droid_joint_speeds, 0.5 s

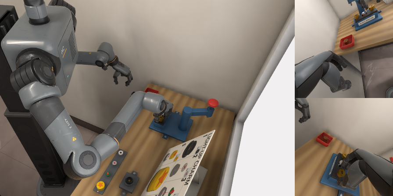R joints 33 48 -55 115 47 -53 11, 515 -46 88, 1 0 -100, 58 81 1, 35, tips 17 21 123, 26 72 125, 6 73 124, -13 40 67. L joints -42 12 -20 141 -8 -67 15, 314 236 44, -10 -1 -99, -99 -5 11, 40, tips 17 -18 123, 26 -75 124, 6 -75 125, -13 -40 67. Torso joints 728. Base. Camera 385 -759 932, 6 70 -71, 100 -2 6

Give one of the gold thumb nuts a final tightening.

[0.00, -0.01, -0.01, -0.02, 0.00, 0.01, -0.02, 0.63, 0.000, 0.000, 0.000, 0.000, 0.000, 0.000, 0.000, 0.000, 0.000, 0.000, 0.000, 0.000, 0.00, 0.00, 0.00, 0.00, 0.00, 0.00, 0.00, 0.58, 0.000, 0.000, 0.000, 0.000, 0.000, 0.000, 0.000, 0.000, 0.000, 0.000, 0.000, 0.000, 0.000, 0.000, 0.000, 0.000]
